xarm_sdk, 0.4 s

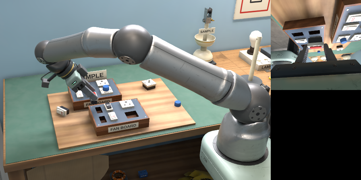R 423 -360 925, -62 1 -78, -3 -100 1, 45. Base. Camera 618 704 1578, -27 -82 -51, -95 31 2
arm.set_servo_cartesian([422.8, -359.9, 924.9, 179.2, 38.3, -2.3])
arm.set_gripper_position(344)
base.move(0.0, 0.0, 0.0)

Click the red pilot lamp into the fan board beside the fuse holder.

arm.set_servo_cartesian([410.6, -358.3, 899.4, 179.9, 48.0, 0.5])
arm.set_gripper_position(268)
base.move(-0.2, 0.0, 0.0)
